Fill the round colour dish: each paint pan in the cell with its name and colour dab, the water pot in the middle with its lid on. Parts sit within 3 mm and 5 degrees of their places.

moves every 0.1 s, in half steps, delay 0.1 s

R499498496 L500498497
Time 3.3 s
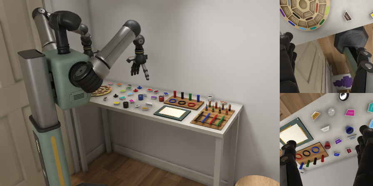C522 R489642674500600499444500583126t500425645i523574647m500574647r477574647e481554599 L395642727500600499557500418126t500576645i523426647m500426647r477426647e332537696

R499492496 L500492497
R500480497e498484504 L500478497e504482502
R500464497e498468504 L499462496e503464503
R499452496e498458504 L499452496e503456503
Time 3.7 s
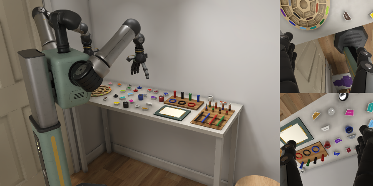C522 R489638674500600499444500583126t500425645i523574647m500574647r477574647e481550599 L395638727500600499557500418126t500576645i523426647m500426647r477426647e332533696

R499450496e496458504 L499450496e503456500
R500454497e497460506 L499454499e504458502
R500470497e501468504 L499468499e505464509
R499486499 L500486497
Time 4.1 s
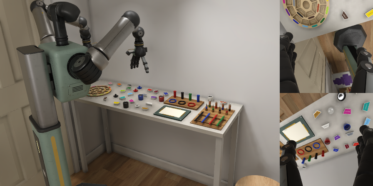C522 R489628673500600499444500583126t500425645i523574647m500574647r477574647e481541599 L395629727500600499557500418126t500576645i523426647m500426647r477426647e332524696

hold
hold
R499496496
hold
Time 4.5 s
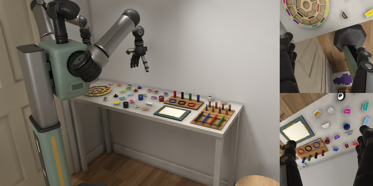C522 R489628674500600499444501583126t500425645i523574647m500574647r477574647e481540599 L395629727500600499557499418126t500576645i523426647m500426647r477426647e332524696

hold
Li500495498r500495498
Li500487494r500487494
Li500481490r500481490
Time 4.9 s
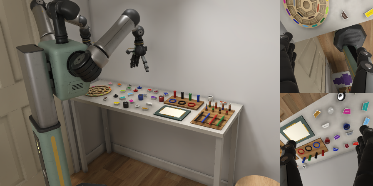C522 R489628674500600499444500583126t500425645i523574647m500574647r477574647e481540599 L395629727500600499557499418126t500576645i523421645m500426647r477421645e332524696

Li500484491r500484491
Li500487491r500487491
Li500489491r500489491
Li500491493r500491493
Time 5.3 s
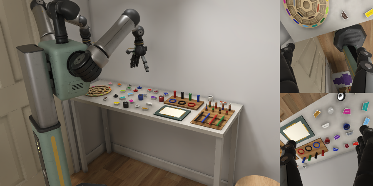C522 R489628674500600499444501583126t500425645i523574647m500574647r477574647e481540599 L395629727500600499557499418126t500576645i523403634m500426647r477403634e332524696

hold
R500498494 Lt500498500m500502500
R505498479 Lt500495500m500505500e500506508
R513498461 Lt500492500m500508500
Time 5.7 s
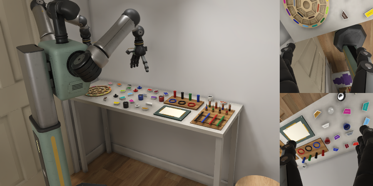C522 R490628672500600499444501583126t500425645i523574647m500574647r477574647e482540597 L395629727500600499557499418126t500574645i523397629m500428647r477397629e332524697

R523498433 L500496497t500490500m500510500e495514513
R531500409 Lt500489500m500511500e495516515
R537500398 L499496496t500491500m500511500
R537504398 Lt500493500m500511500
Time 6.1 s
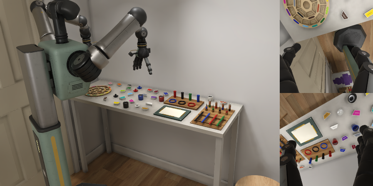C522 R496628655500600500444500583126t500425645i523574647m500574647r477574647e492537581 L395628727500600499557499418103t500562646i523397629m500441647r477397629e330526698

R534514401500500500500 Lt500494500m500511500
R531520409e530504424 L500496497t500494500m500511500
R523518433500500500500e520502444 Lt500493499m500511500
R513512458e511504468 Lt500492499m500511500
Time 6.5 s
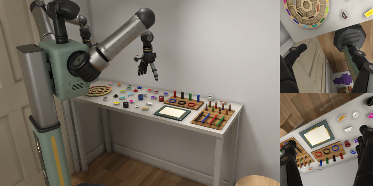C522 R503632637500600500444500583126t500425645i523574647m500574647r477574647e499538564 L395628726500600499557500418084t500555646i523397629m500454647r477397629e330526698

R507506480 Lt500492499m500512500
R500502494 Lt500492500m500512500
Lt500491500m500512500
Lt500491500m500505500
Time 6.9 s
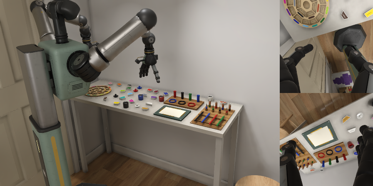C522 R504633635500600500444500583126t500425645i523574647m500574647r477574647e500538562 L395628727500600499557499418062t500547645i523397629m500468647r477397629e330526698

Lt500491500m500505500
Lt500491500
R500498494 L499496496t500490500
R499498493 L497496494t500499500m500503499
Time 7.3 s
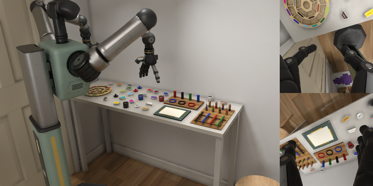C522 R504633635500600500444500583126t500425645i523574647m500574647r477574647e500538562 L395628727500600499557499418048t500537645i523397629m500472647r477397629e330526698

Lt500491498i500502502m500516495r500502502
Lt500498500i500501500m500500499r500501500
Lt500495500m500497501
R500498497 Lt500497500i500499499r500499499
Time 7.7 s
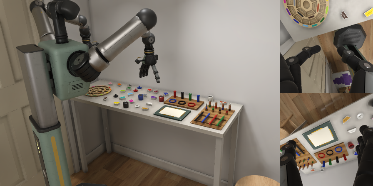C522 R504633634500600500444500583126t500425645i523574647m500574647r477574647e500538562 L395628726500600499557499418038t500532645i523400632m500477645r477400632e330526698

Lt500497500i500496496m500496501r500496496 B502499499
Li500496496r500496496 B509497497
Li500496496r500496496 B521492492
L506498497 B533488488
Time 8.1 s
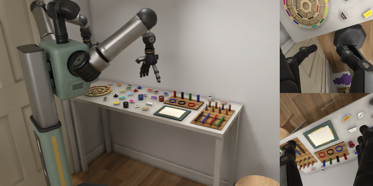C522 R507632634501600500445500583126t500425645i523574647m500574647r477574647e504538562 L399628727500600499556499417040t500530645i523401632m500473646r477401632e336526700

B543484484
B548482483
B549481482
B546482483
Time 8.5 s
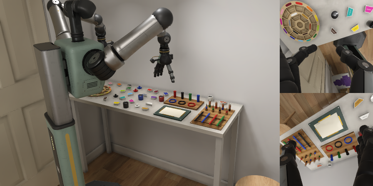C522 R533634632499600500449500586126t500425645i523574647m500574647r477574647e523538560 L429628731499600499552500414040t500530645i523401632m500473646r477401632e362526707

B541484484
B531489488
B520493492
hold
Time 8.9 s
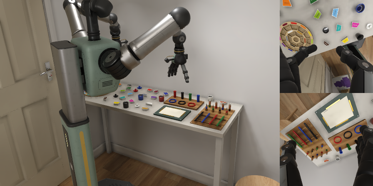C522 R549633630500600500452500588126t500425645i523574647m500574647r477574647e537538558 L450628732499600499548500412040t500530645i523401632m500473646r477401632e381526710

hold
hold
hold
hold
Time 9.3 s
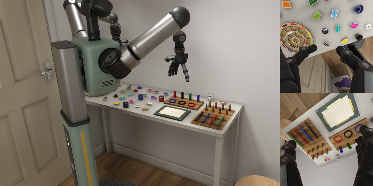C522 R547632630500600500452500588126t500425645i523574647m500574647r477574647e537538558 L448627732500600499548499412040t500530645i523401632m500473646r477401632e381526710

hold
hold
hold
hold
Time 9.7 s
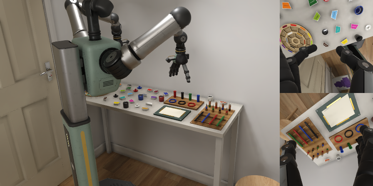C522 R549633630500600500452500588126t500425645i523574647m500574647r477574647e537538558 L449628732499600499548500412040t500530645i523401632m500473646r477401632e382526711

hold
hold
L501498499500498500500
L499500499499494499500
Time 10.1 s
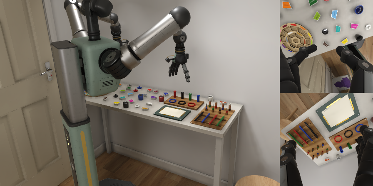C522 R549633630500600500452500588126t500425645i523574647m500574647r477574647e537538558 L449628732500600499549499413040t500530645i523401632m500473646r477401632e382526711

L494502503499490496500
L491504505497484494500
L490506507493476493500
L491510508492472491500
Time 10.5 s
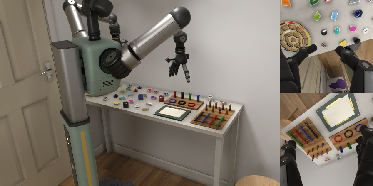C522 R548633630500600500452500588126t500425645i523574647m500574647r477574647e537538558 L448629734504600496559495419040t500530645i523401632m500473646r477401632e377530712

L491514508491468490500
L493518507488462490500
L494524505485458489500e465552521
L497530503483456491500e463562525
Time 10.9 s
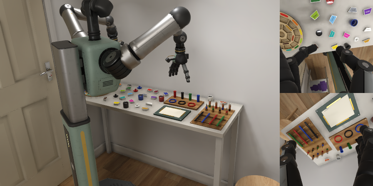C522 R549633630500600500452500588126t500425645i523574647m500574647r477574647e537538558 L447634735514598489578483440040t500530645i523401632m500473646r477401632e369539715

L500534500481456491500e469568525
L507540496476454492500e470572527
L516546488473452492500e480580529
L525550480471452494500e487586531
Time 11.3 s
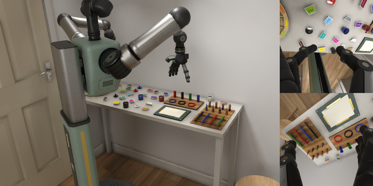C522 R549633630500600500452500588126t500425645i523574647m500574647r477574647e537538558 L449643735525594479592470474040t500530645i523401632m500473646r477401632e363554720

L534550475469456499500e497586532
L543552467467458500500e511590533
L551552458466460504500e521592535
L560550450466464507500e535588536
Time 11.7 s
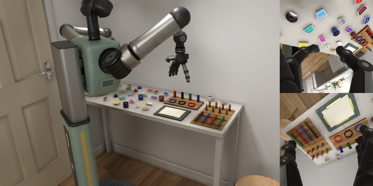C522 R549633630500600500452500588126t500425645i523574647m500574647r477574647e537538558 L459654728534588466594468512040t500530645i523401632m500473646r477401632e364573727

L568546444464466511500e552582536
L572540440467470514500
L575536434471474518500
L574532430475478523500e582554528
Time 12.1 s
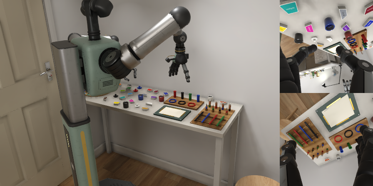C522 R549633630500600500452500588126t500425645i523574647m500574647r477574647e537538558 L474664715534581452591486540040t500530645i523401632m500473646r477401632e377590734

L571524432479480525500e590532524
L575518428483480529500e604522522
L568516432490482531500e610506519
L556514443497484530500e603496512
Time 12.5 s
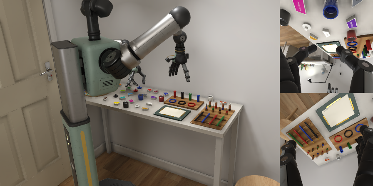C522 R549633630500600500452500588126t500425645i523574647m500574647r477574647e537538558 L489669701524581447585509552040t500530645i523401632m500473646r477401632e398595739

L550508451502484528500e602484507
L543506461507484529500e598476500
L538504473513484526500e595466497
L532500484517482525500e587458494
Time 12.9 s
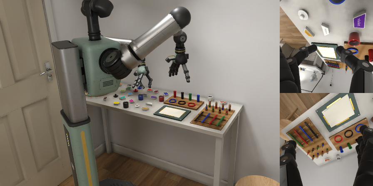C522 R549633630500600500452500588126t500425645i523574647m500574647r477574647e537538558 L499671693512588453574523563040t500530645i523401632m500473646r477401632e418589740

L529498493520482522500e580452487
L525496504522482521500e573450485
L524492511523482517500e569448478
L519490518523482514500e558450477
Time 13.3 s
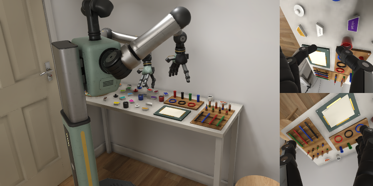C522 R549633630500600500452500588126t500425645i523574647m500574647r477574647e537538558 L505670695503595469561522576040t500530645i523401632m500473646r477401632e433578737

L516488523524482511500e551452475
L513484523524482508500e541454476
L512484525522484507500e538458476
L510484523518486505500e529462479
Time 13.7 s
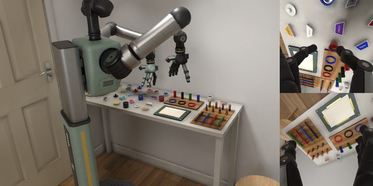C522 R549633630500600500452500588126t500425645i523574647m500574647r477574647e537538558 L508668701499599487549512586040t500530645i523401632m500473646r477401632e442568732

L510484520515488502500e524470481
L506488516513490502500e519478485
L502490511510494502500e516484488
L501494507506496500500e513492491
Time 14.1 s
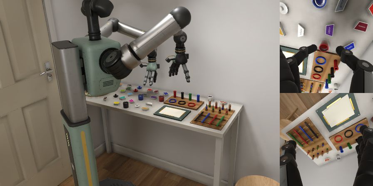C522 R549633630500600500452500588126t500425645i523574647m500574647r477574647e537538558 L510665706498600496542504591040t500530645i523401632m500473646r477401632e445563729

hold
hold
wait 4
L497498500
hold
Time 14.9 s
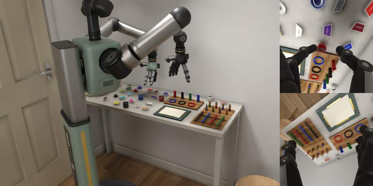C522 R549633630500600500452500588126t500425645i523574647m500574647r477574647e537538558 L510665706499600497541504591040t500530645i523401632m500473646r477401632e445562729

L499498499
hold
L499500499
L499520499
L499546499
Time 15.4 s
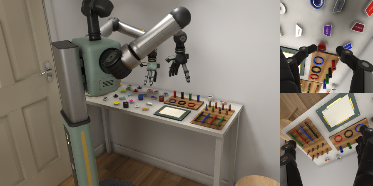C522 R549633630500600500452500588126t500425645i523574647m500574647r477574647e537538558 L510667706499600497541503591040t500530645i523401632m500473646r477401632e446563729

L499582499
L499606499
L497594500e527550494
L499560499
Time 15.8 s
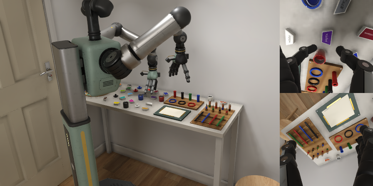C522 R549633630500600500452500588126t500425645i523574647m500574647r477574647e537538558 L510687707498600496541504591040t500530645i523401632m500473646r477401632e451574729

L499526499
hold
L499498499
hold
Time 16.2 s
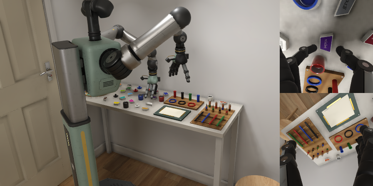C522 R549633630500600500452500588126t500425645i523574647m500574647r477574647e537538558 L510690706499600497541504591040t500530645i523401632m500473646r477401632e452576728

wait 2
L496514498501502501500t500497500i500497497m500503500r500497497
L492528497501504501500t500496500m500505500
L494526497t500496500
L499514499t500496500m500505500e500524503
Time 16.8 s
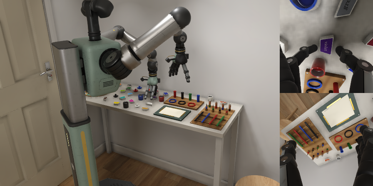C522 R549633630500600500452500588126t500425645i523574647m500574647r477574647e537538558 L509694706498600497543504590034t500527645i523401633m500476646r477401633e453579728

L499504499t500496500m500505500
L496500498t500496500m500505500
Lt500496500m500505500
L499496499t500499500m500503499
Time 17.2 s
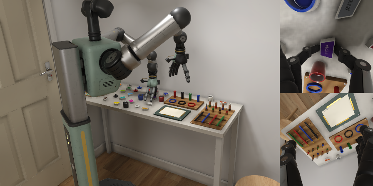C522 R549633630500600500452500588126t500425645i523574647m500574647r477574647e537538558 L509696706498600497543504590027t500524645i523401633m500480647r477401633e452581729

L499484499t500496498i500498499m500507497r500498499
L497470500500498500500i500502502m500508497r500502502
L481452509500492500500t500494498i500504503m500508497r500504503
L460442518500486500500i500506504m500508498r500506504
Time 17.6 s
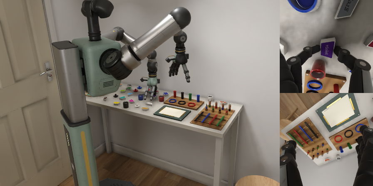C522 R549633630500600500452500588126t500425645i523574647m500574647r477574647e537538558 L508691707498600497542504591025t500524644i523402633m500481646r477402633e449578730

L428446536500476500500i500505504r500505504
L401458549500468500500i500506504r500506504
L388476556500466500500i500507504r500507504
L385488558500466500500i500503502r500503502
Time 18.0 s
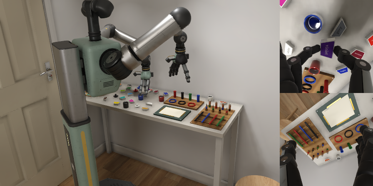C522 R549633630500600500452500588126t500425645i523574647m500574647r477574647e537539558 L491681715499600497523503597025t500523644i523409638m500481646r477409638e425575738

L390494557500466500500i500504502r500504502
L388496556501466501500i500504502r500505502e378516506
L384498557500466503500i500504502r500504502
L387498557501466501500i500504502r500504502
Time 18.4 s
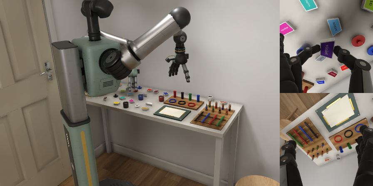C522 R549633630500600500452500588126t500425645i523574647m500574647r477574647e537538558 L467680728500600497498503600025t500523644i523415641m500481646r477415642e396579739

L386500556501466501500
L386498556500466500500
L385498558500466500500
L387498557501466501500e409526456
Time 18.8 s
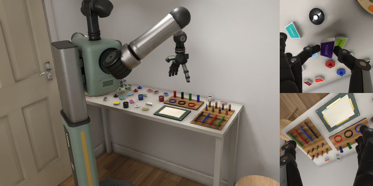C522 R548633630500600500452500588126t500425645i523574647m500574647r477574647e537538558 L442680741502600496472504596025t500523644i523417643m500481646r477417643e369590731

L387496554501466501500e421500455
Re500502506 L386496556501466501500e434484457
Re500502506 L387496557501466501500e445472461
L388496559501466501500e458458466
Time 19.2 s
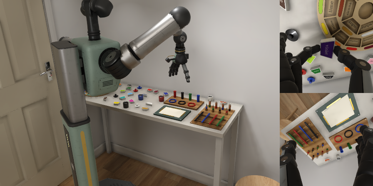C522 R549633630500600500452500588126t500425645i523574647m500574647r477574647e537538558 L418680753502600497449504586025t500523644i523417643m500481646r477418643e353588720

L388500559501466501500e470452473
L387506557501466501500e477454478
L394522553503466500500
L403534548503468500500
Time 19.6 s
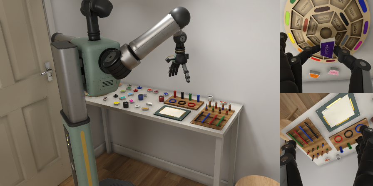C522 R549633630500600500452500588126t500425645i523574647m500574647r477574647e537538558 L393682766502600497428504569025t500523644i523417643m500481646r477418643e348579715

L428532534500476500500
L452524522500482500500
L480510508
L494500500
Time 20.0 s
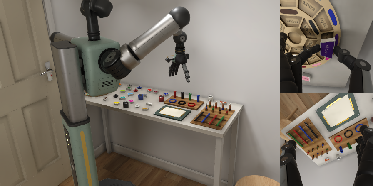C522 R548633630500600500452500588126t500425645i523574647m500574647r477574647e537538558 L379689773503600497417504556025t500523644i523417643m500481646r477418643e348580716

hold
hold
hold
hold
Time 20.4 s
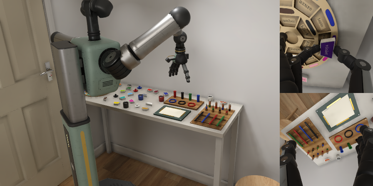C522 R549633630500600500452500588126t500425645i523574647m500574647r477574647e537538558 L379688773503600498417503556025t500523644i523417643m500481646r477418643e348580716

hold
L500498497
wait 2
L505508490507500507500
L509516483511500515500
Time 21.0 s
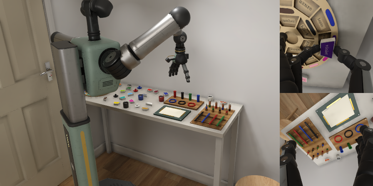C522 R548633630500600500452500588126t500425645i523574647m500574647r477574647e537538558 L380690772501600500417501556025t500523644i523417643m500481646r477418643e348580716

L506514486508500512500
L503508494
L500506497
L499506499499500499500
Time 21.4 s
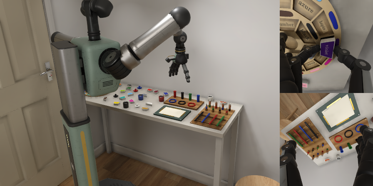C522 R549633630500600500452500588126t500425645i523574647m500574647r477574647e537538558 L381692771495600503418494556025t500523644i523417643m500481646r477418643e349580716

L500504497497500497500
L502500496495500494500
L500500497493500490500
L494500500491500487500
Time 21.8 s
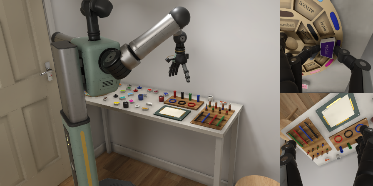C522 R549633630500600500452500588126t500425645i523574647m500574647r477574647e537538558 L381693771500600500417500556025t500523644i523417643m500481646r477418643e349580717

hold
L499498499499500496500
hold
hold
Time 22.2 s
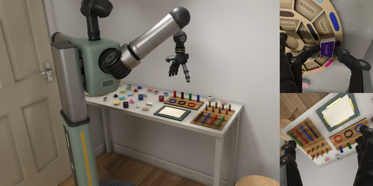C522 R549633630500600500452500588126t500425645i523574647m500574647r477574647e537538558 L381693771504600497417505556025t500523644i523417643m500481646r477418643e349580717

Lt500496499m500506498
L500500497t500499500m500502500
Lt500501500m500499500
L500502497
Lt500501500m500499500
